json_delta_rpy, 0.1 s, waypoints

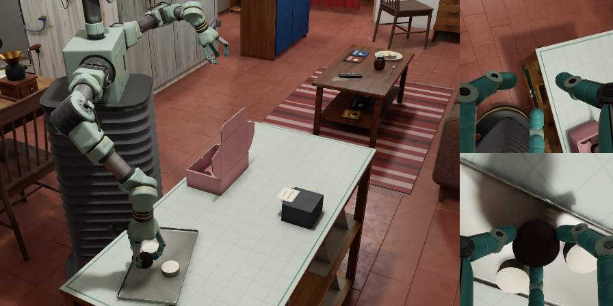R 229 -649 52, -9 -4 -100, 26 96 -6, 51, tips 0 -33 146, 29 17 146, -29 17 146. L 472 346 334, 45 14 -88, 88 -25 41, 50, tips 0 33 147, 29 -17 147, -29 -16 147. Base. Camera 476 -1827 1097, 1 86 -50, 100 -2 -1

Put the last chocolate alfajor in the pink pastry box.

{"right": {"position": {"x": 15.1, "y": 40.1, "z": 34.4}, "rotation": {"roll": -5.1, "pitch": -6.8, "yaw": -1.2}, "grip": 0.26, "thumb": {"thumb_x": 0.0, "thumb_y": 7.3, "thumb_z": -1.6}, "index": {"index_x": -9.1, "index_y": -5.1, "index_z": -2.3}, "middle": {"middle_x": 10.0, "middle_y": -6.0, "middle_z": -3.3}}, "left": {"position": {"x": -0.1, "y": 0.5, "z": -0.1}, "rotation": {"roll": -0.1, "pitch": 0.0, "yaw": 0.0}, "thumb": {"thumb_x": 0.0, "thumb_y": 0.0, "thumb_z": 0.1}, "index": {"index_x": 0.3, "index_y": -0.3, "index_z": 0.1}, "middle": {"middle_x": -0.4, "middle_y": -0.1, "middle_z": 0.1}}}
